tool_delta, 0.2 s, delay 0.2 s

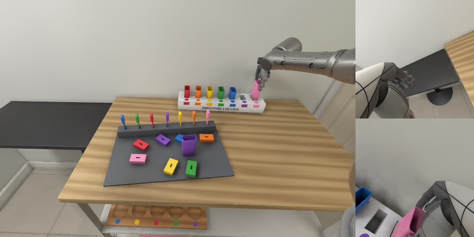R 410 413 774, 0 100 1, 9 -1 100, 29, tips 13 19 134, 17 81 136, 7 49 67, -11 47 60. L -493 222 285, 0 100 0, 31 0 -95, 104, tips 9 10 133, 25 -112 135, 7 -113 135, -11 -113 131. Base. Head -18 39. Camera 1350, 0 63 77, 100 0 0

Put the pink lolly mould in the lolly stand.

R500500505500500500485t504529493i503471493m500500500r500500500 L500500500500500500500 B500500500 E501500
